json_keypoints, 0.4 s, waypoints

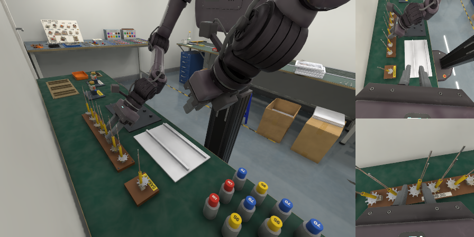R 543 -94 52, 73 -8 -68, -11 -99 1, 36. L 414 184 246, -9 -61 -79, -99 15 0, 20. Base. Camera 674 409 430, -57 -61 -54, -75 65 6
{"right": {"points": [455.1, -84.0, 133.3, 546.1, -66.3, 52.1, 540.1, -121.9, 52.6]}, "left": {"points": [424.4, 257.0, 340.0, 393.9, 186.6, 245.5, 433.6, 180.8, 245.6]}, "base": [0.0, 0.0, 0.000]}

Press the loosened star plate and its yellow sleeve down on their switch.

{"right": {"points": [460.1, -97.0, 139.3, 543.8, -77.4, 53.3, 543.5, -117.4, 53.1]}, "left": {"points": [425.1, 257.5, 339.7, 394.7, 187.4, 245.1, 434.3, 181.6, 245.1]}, "base": [0.0, -0.2, 0.000]}
